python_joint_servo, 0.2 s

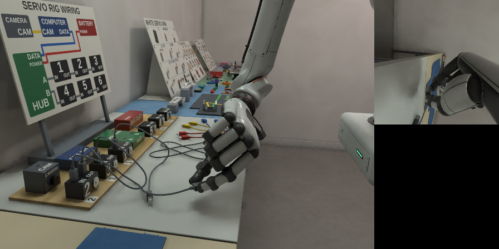R joints 5 32 134 -66 -78 -26, 502 204 60, 66 50 -57, -54 84 11, 0, tips 29 52 177, 32 84 178, 8 53 98, -14 52 85, -30 52 80. Torso joints 584. Base. Camera 396 795 344, 21 -94 -28, -98 -22 1
arm.servo_j([0.084, 0.563, 2.340, -1.154, -1.361, -0.449])
arm.gripper.move(0.000)
arm.move_thumb(0.029, 0.052, 0.177)
arm.move_index(0.032, 0.084, 0.178)
arm.move_middle(0.008, 0.053, 0.098)
arm.move_ring(-0.014, 0.052, 0.085)
arm.move_little(-0.030, 0.052, 0.080)
torso.move(0.584)
base.move(0.000, 0.000, 0.000)

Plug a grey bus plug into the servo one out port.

arm.servo_j([0.102, 0.573, 2.259, -1.320, -1.364, -0.393])
arm.move_thumb(0.030, 0.060, 0.174)
arm.move_index(0.031, 0.075, 0.175)
arm.move_ring(-0.014, 0.051, 0.086)
arm.move_little(-0.029, 0.052, 0.079)
